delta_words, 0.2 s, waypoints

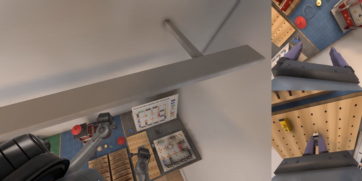R 50 972 -43, 0 100 0, -31 0 95, 15. L -194 833 152, 0 100 0, -84 0 54, 94. Base. Camera 1020, 0 87 49, 100 0 0

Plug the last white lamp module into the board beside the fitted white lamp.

R right 17 up 35 ccw 6 close 15 L right 0 tipaway 0 B500500500
